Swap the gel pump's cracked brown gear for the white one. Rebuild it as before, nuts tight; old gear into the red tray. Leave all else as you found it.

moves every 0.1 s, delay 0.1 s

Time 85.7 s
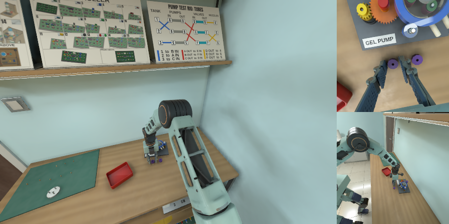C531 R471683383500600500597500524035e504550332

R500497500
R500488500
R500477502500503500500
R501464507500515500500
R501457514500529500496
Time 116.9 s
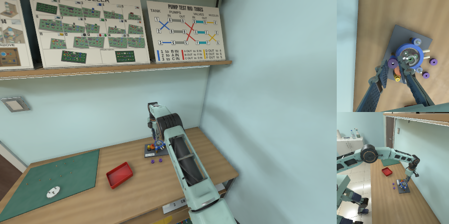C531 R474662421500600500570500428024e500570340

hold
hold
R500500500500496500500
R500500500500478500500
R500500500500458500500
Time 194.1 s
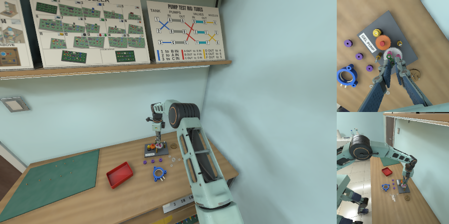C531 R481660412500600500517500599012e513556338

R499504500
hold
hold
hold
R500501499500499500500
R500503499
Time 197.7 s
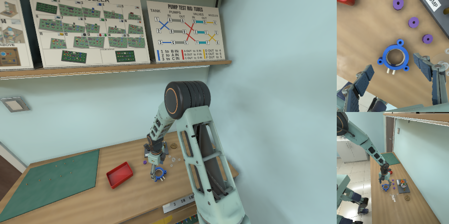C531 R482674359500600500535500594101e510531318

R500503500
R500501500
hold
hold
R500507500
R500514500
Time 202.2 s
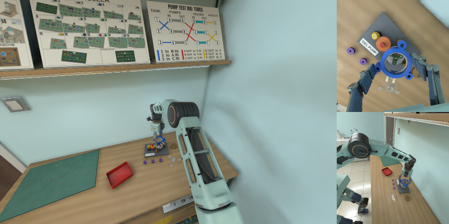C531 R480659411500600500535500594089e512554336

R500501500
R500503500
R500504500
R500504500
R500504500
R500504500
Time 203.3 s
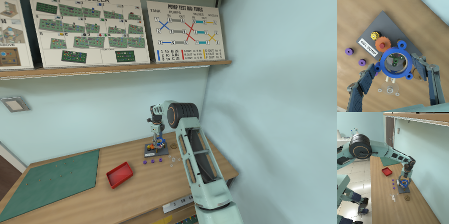C531 R480663411500600500535500594089e511555337

R500517500
R500515500
R500511500
R500506500
R500503499
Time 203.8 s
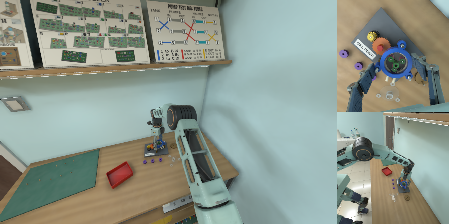C531 R480670410500600500535500594089e511559339

hold
hold
R500501500500500500512
hold
R500501500
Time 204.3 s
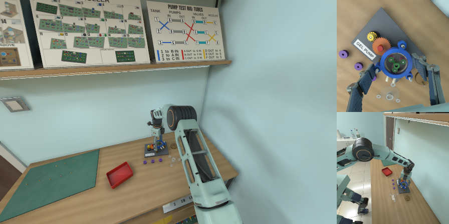C531 R480670410500600500535500594098e511559339

hold
R500494500
R500483500
R503470498500503500500
R508461494500508500500
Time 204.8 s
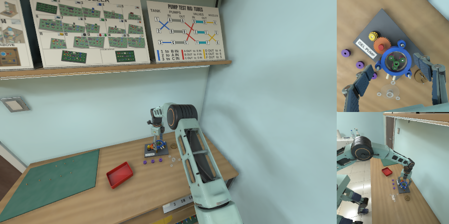C531 R481663410500600500536500593101e512555337

R519468485500519500500
R531488474500532500500
R539505467499540500460
R541513466499542500460
R539518468500539500460
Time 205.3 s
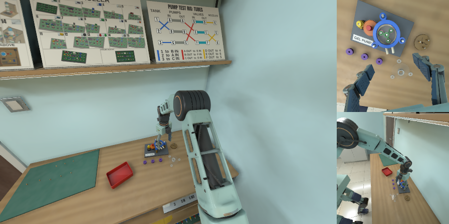C531 R497658396499600500582500558089e517538327

R536525471499536499460
R528530477499528499461
R517532486499518500500
R508527493500509500500
R502519498
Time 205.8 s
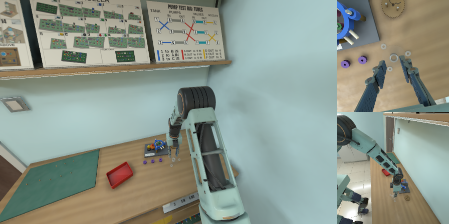C531 R509673386500600500599500516037e518538327

R500512499
R500505500
hold
hold
R500508500
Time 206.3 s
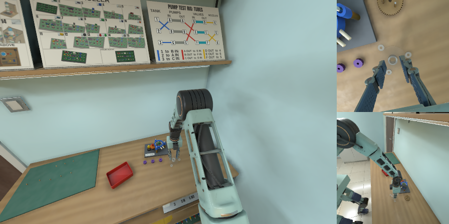C531 R509676386500600500599500516037e518540328

R500514500
R499514500
R499509501
R500504500
hold
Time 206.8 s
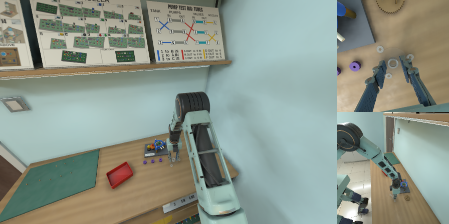C531 R509681386500600500599500517037e517543331

hold
R500500500500500500463
hold
hold
hold
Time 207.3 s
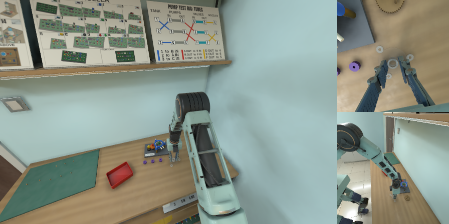C531 R509681386500600500599500517025e517543331

hold
hold
hold
hold
R500489500
R498477502
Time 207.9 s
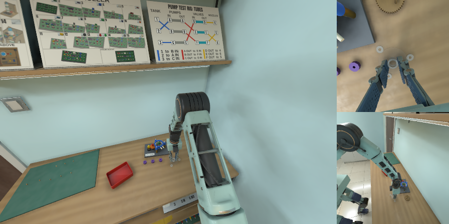C531 R509681386500600500599500517025e517542330

R492466507
R485461514
R478460520
R474464524
R470471528
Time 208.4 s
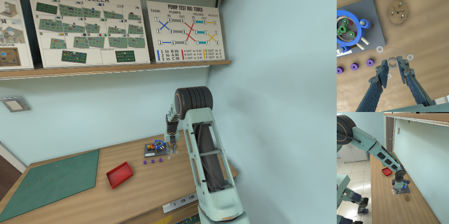C531 R502662393500600500599500517025e514537325

R466478531
R464483533
R466489531
R473501525
R482512517
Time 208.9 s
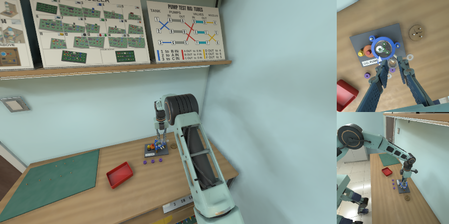C531 R484652409500600499599500516025e506549332

R491515509
R497512503
R500507501
hold
R500501500
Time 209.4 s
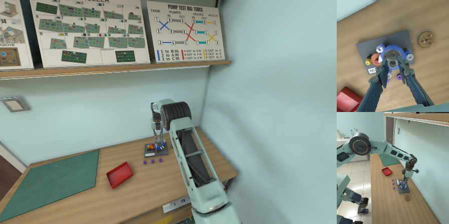C531 R481658412500600500599500516025e505554335

hold
hold
R500502500
R500503500500501500500
R500504499
R500504499
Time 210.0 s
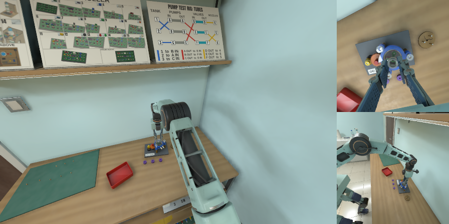C531 R481659412500600500599500516025e505554335

R500504500
R500504500
hold
R500501500
hold
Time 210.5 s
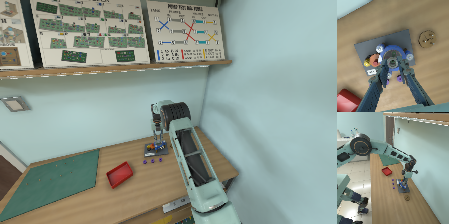C531 R481661412500600500599500516025e505555335

hold
R500504500
R500507500
R500508500
R500505500
hold
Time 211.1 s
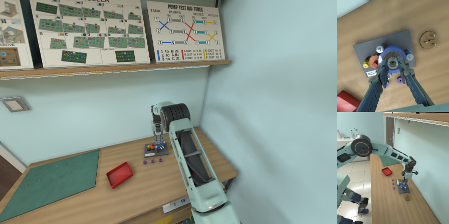C531 R481663412500600500599500516025e504556336

R500502500
hold
hold
R500502500500500500512
hold
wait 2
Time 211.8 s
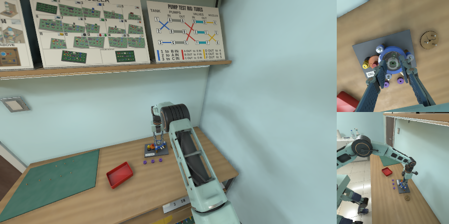C531 R481664412500600500599500516037e504557336

R500494500
R500484500
R495479493500499500500
R486480481500497500500
R476488470500495500497
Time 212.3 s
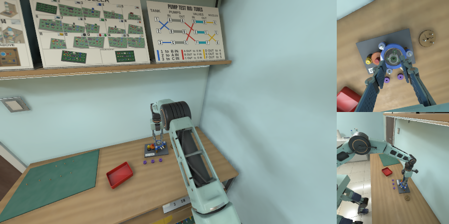C531 R478656408500600500598500518037e504550332

R472499464500494500497
R471511461499493499500
R471520462499493499500
R473525465500494500500
R476528468500495500500
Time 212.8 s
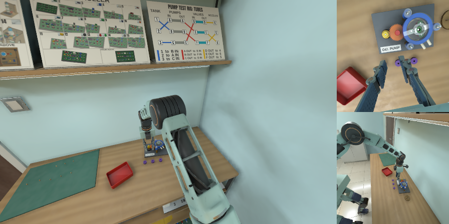C531 R463663389500600500596500529034e496544324

R481529474500496500500
R487530483499497500500
R494525492
R498517498
R499509500
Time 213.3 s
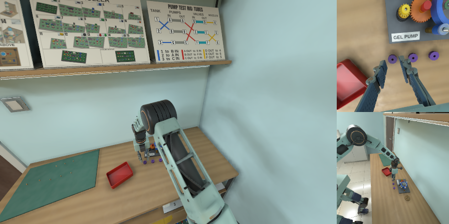C531 R457676381501600500594500533034e491549324

R500504500
R501502500
hold
R500500500
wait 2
R500506500
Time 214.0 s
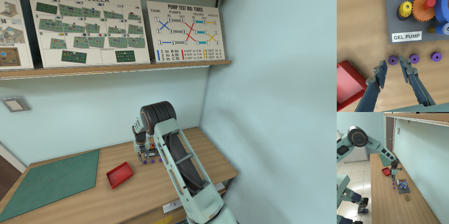C531 R456678381500600500594500533034e491549325

R500511500
R500511500
R500507500
R500504500
hold
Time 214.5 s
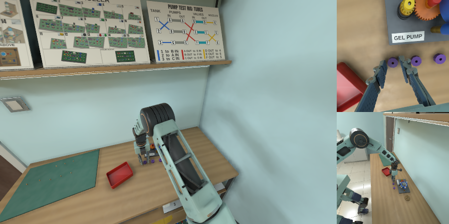C531 R456682381500600500594500533034e490552326

hold
R500500500500500500466
hold
hold
hold
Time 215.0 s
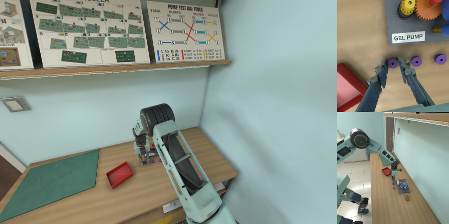C531 R456682381500600500594500533023e490552326

hold
hold
hold
hold
R500489500500499500500
R501478502500495500500
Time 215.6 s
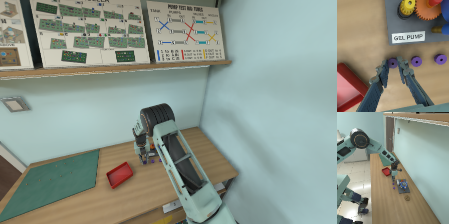C531 R457682381500600500594500534023e490551326

R505474510500479500500
R508476519500462500500
R510479523500452500500
R510480525500448501500e521502512
R510481525499448500500
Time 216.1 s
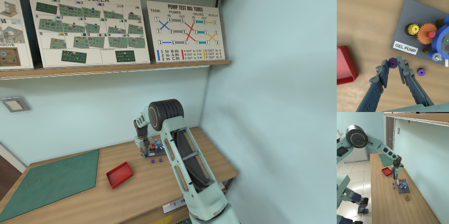C531 R460669389500600500559500581023e500548329

R510481525500448500500
R511481525500447500500
R511481525500447500500
R510484525500447500500
R509487525500448501500
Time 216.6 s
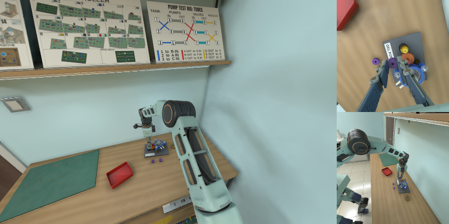C531 R466658402500600500466501594023e510554336

R510488525500447501500
R510491525500448500500
R510492525501448500500
R509495524501450500500
R508504519501460500500
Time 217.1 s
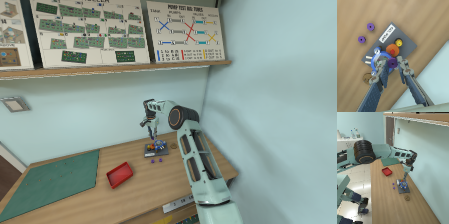C531 R472653416500600500403500525023e514565342

R506513514500469500500
R503515508500482500500
R500513503
R499507500
R500503500
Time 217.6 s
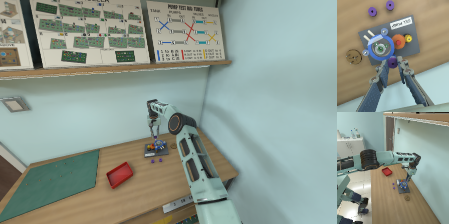C531 R474659421500600500401500487023e513573344

hold
hold
hold
R500501500
R500502500
R500504500
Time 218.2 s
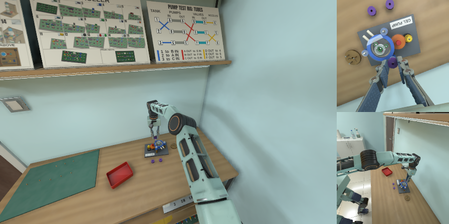C531 R474659421500600500401500487023e513573344

R500505500
R500505500
R500504500
hold
hold
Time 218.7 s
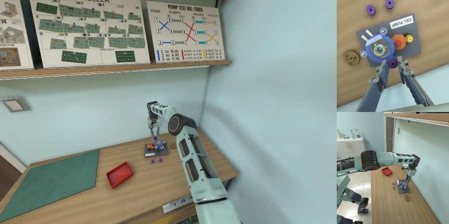C531 R474661421500600500401500487023e513574345

hold
R500502500
R500503500
R499504499
R500503500500503500500
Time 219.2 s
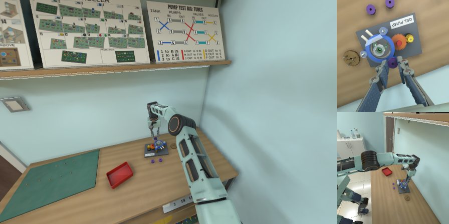C531 R474662421500600500401500487023e513574345

R500504500500522500500
R500504500500542500500
R500504500500552500500
R500504500500554500500
R500503500500555500500
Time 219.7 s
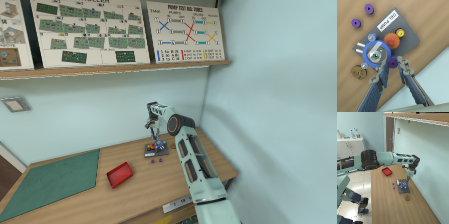C531 R474662422500600500412500547023e511573344

R500503500500555500500
R500503500500554500500
R500503500500554500500
R500503500500554500500
R500503500500554500500
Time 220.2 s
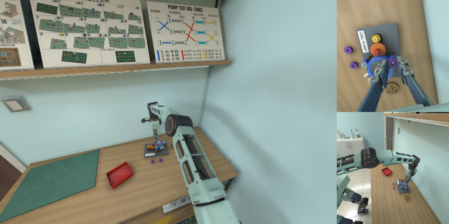C531 R474662421500600500492500600023e508571343

R500503500500555500500
R500503500500555500500
R500503500500554500500
R500503500500554500500
R500503500500554500500
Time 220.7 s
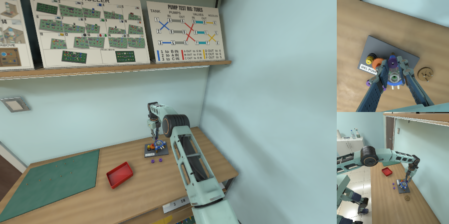C531 R474662421500600500580500560023e505570342

R500503500500555500500
R500503500500555499500
R500503500499555500500
R500503500500554500500
R500503500500554499500
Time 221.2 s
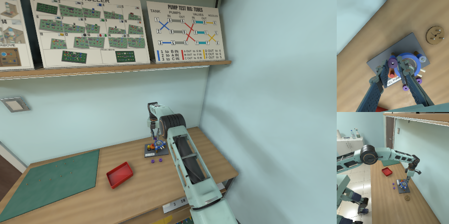C531 R474662421499600500593501464023e501570341

R500503499500555500500
R500503499500555500500
R500503499499554500500
R500503499499555500500
R500503499499555500500
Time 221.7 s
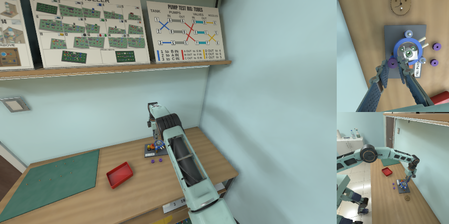C531 R474662421500600500520500402023e498570339

R500503499499553500500
R500503499499552500500
R500502499499548500500
R500502499499537500500
R500502499499525500510
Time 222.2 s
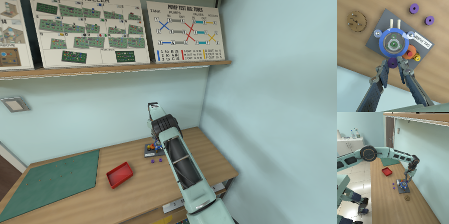C531 R474662421500600500434500425023e495571338

R500502499499513500508
hold
hold
R500500500500496500500
R500500500500477500500
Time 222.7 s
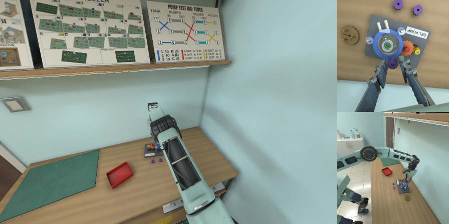C531 R474663421500600500423500436031e495572338

R500500500500456500500
R500499500500447500500
R500499500500445500500
R500500501500445500500
R500500501500445500500
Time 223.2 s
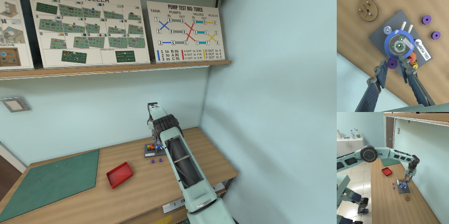C531 R474663421500600500497500400031e498571339

R501500500500445500500e511497503
R500499500500444501500
R500499500500444501500
R500500500500445500500
R500500500500445500500
